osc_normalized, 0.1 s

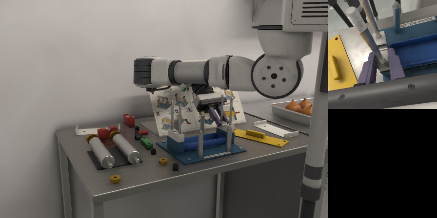R 400 -311 74, -57 56 -60, 71 70 -2, 21. Base. Camera 266 776 400, 30 -92 -25, -95 -31 0

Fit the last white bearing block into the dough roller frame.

[0.000, 0.000, 0.000, 0.000, 0.000, 0.000, -0.06, 0.000, 0.000, 0.000]
